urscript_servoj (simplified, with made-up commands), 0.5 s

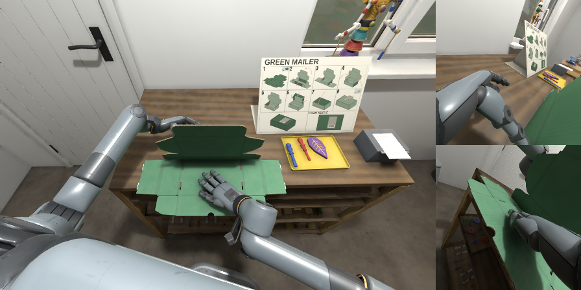R joints 16 35 -75 112 -6 -39 40, 369 81 747, 14 17 -98, 58 79 22, 29, tips 57 103 74, 33 143 96, 6 154 99, -22 144 97. L joints 8 36 -2 92 89 -64 3, 553 231 843, -18 -79 -59, -98 22 1, 84, tips 21 26 115, 29 -105 124, 6 -44 75, -13 -40 67. Torso joints 653. Base. Head 15 52. Camera 120 20 1401, 60 16 -79, 26 -97 0
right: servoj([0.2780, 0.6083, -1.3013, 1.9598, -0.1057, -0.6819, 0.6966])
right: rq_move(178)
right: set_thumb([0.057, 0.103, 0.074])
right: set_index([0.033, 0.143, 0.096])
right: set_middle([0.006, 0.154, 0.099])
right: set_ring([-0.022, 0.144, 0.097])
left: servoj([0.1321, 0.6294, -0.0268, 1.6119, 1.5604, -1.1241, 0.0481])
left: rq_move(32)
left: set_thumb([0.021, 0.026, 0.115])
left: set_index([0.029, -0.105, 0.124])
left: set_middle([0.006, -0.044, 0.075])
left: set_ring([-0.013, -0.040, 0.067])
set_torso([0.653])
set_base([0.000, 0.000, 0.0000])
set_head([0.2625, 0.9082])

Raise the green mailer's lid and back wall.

right: servoj([0.3334, 0.5991, -1.3361, 1.9400, -0.0064, -0.7557, 0.6747])
right: rq_move(219)
right: set_index([0.032, 0.135, 0.105])
right: set_middle([0.006, 0.137, 0.117])
right: set_ring([-0.021, 0.137, 0.104])
left: servoj([0.0317, 0.6088, -0.0625, 1.7359, 1.4861, -1.0560, 0.0690])
left: rq_move(66)
left: set_thumb([0.016, 0.013, 0.120])
left: set_ring([-0.013, -0.039, 0.067])
set_torso([0.652])
set_base([0.000, 0.000, -0.0011])
